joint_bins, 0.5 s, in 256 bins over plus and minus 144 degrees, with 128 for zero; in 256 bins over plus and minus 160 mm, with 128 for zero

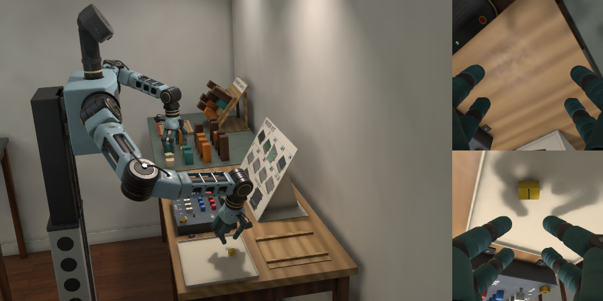R joints 31 58 -46 85 -96 82 -13, 426 -323 63, -16 32 -94, -89 -45 0, 28, tips 18 -22 131, 19 22 131, -19 22 131, -19 -22 131. L joints 86 91 -106 132 76 -75 -84, 329 332 156, 0 0 -100, 60 80 0, 80, tips 19 48 131, 19 -48 131, -19 -47 131, -19 47 131. Torso joints 832. Base. Camera 181 -1826 902, 16 93 -34, 98 -18 -4

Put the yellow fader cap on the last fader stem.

129 127 128 125 128 128 125 66 128 128 128 128 128 128 128 128 128 128 128 128 128 128 128 128 128 128 128 183 128 128 128 128 128 128 128 128 128 128 128 128 128 128 128 128
